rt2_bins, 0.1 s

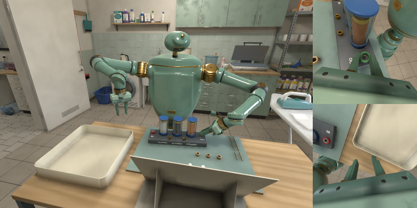R 409 -265 1047, 2 0 -100, 63 -78 1, 39. L 338 219 930, -24 -70 -67, -94 33 -1, 28. Base. Camera 1211 115 1479, -90 -19 -40, -21 98 0

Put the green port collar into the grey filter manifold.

0 128 128 128 128 128 128 164 128 128 125 128 128 128 200 128 128 128
